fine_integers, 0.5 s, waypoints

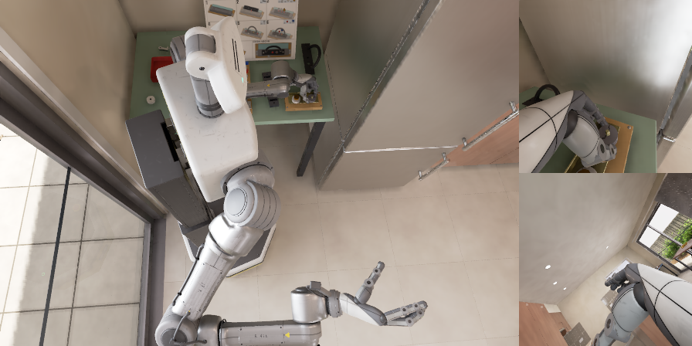R 312 -532 469, 96 24 13, 18 -91 37, 104, tips 9 -10 133, 25 112 135, 7 113 135, -11 113 131. L 557 261 40, 19 -44 -88, -92 -39 0, 18, tips 15 -26 134, 16 -75 135, 7 -47 76, -11 -43 69. Base. Camera -22 -415 1263, 16 32 -93, 92 -39 2
31213,-53182,46937,19045,6156,22866,10370,876,-995,13308,2490,11223,13492,653,11267,13535,-1139,11307,13135,55728,26088,4031,23334,-15503,6003,1834,1460,-2637,13394,1630,-7474,13507,711,-4707,7628,-1074,-4336,6868,0,0,0

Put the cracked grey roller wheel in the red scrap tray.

31205,-53166,46942,19031,6164,22868,10370,877,-993,13308,2491,11222,13493,654,11266,13535,-1140,11305,13136,55362,26388,7309,23657,-15122,6061,327,1560,-4037,13094,1841,-6068,13207,714,-4713,7059,-1072,-4440,6288,-6,4,-1
